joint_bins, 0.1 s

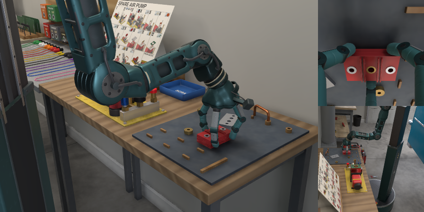R joints -40 1 98 -21 -65 -146, 384 210 28, -1 0 -100, -99 -16 0, 65, tips 0 -37 154, 33 19 153, -41 24 153. Torso joints 787. Base. Camera 253 -648 468, -3 93 -38, 100 2 -3

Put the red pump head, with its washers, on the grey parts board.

128 128 126 127 130 129 87 128 128 128 128 128 128 128 128 128 128 128 128 128
